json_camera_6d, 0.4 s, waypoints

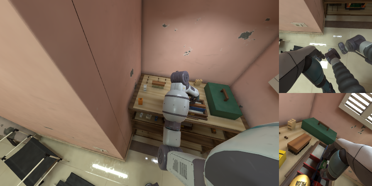R 362 53 766, 1 64 77, 98 15 -14, 44, tips 21 26 153, 34 90 155, 8 91 155. L -126 646 501, 32 95 0, 25 -8 -96, 119, tips 21 14 152, 30 -130 154, 6 -130 154. Base. Camera 1477, 0 -66 -75
{"right": {"position": [0.362, 0.053, 0.766], "rotation": [0.201, -0.757, 0.622, 0.980, 0.148, -0.137], "gripper": 0.044, "thumb": [0.021, 0.026, 0.153], "index": [0.034, 0.090, 0.155], "middle": [0.008, 0.091, 0.155]}, "left": {"position": [-0.126, 0.646, 0.501], "rotation": [0.913, -0.310, 0.265, 0.251, -0.084, -0.964], "gripper": 0.119, "thumb": [0.021, 0.014, 0.152], "index": [0.030, -0.130, 0.154], "middle": [0.006, -0.130, 0.154]}, "base": [0.000, 0.000, 0.000]}

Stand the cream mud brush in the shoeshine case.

{"right": {"position": [0.361, 0.046, 0.759], "rotation": [0.192, -0.758, 0.623, 0.981, 0.141, -0.131], "gripper": 0.046, "thumb": [0.021, 0.025, 0.153], "index": [0.034, 0.092, 0.155], "middle": [0.009, 0.091, 0.155]}, "left": {"position": [-0.126, 0.646, 0.501], "rotation": [0.913, -0.310, 0.264, 0.251, -0.084, -0.964], "gripper": 0.119, "thumb": [0.021, 0.013, 0.152], "index": [0.030, -0.130, 0.154], "middle": [0.006, -0.130, 0.154]}, "base": [0.000, 0.000, 0.000]}
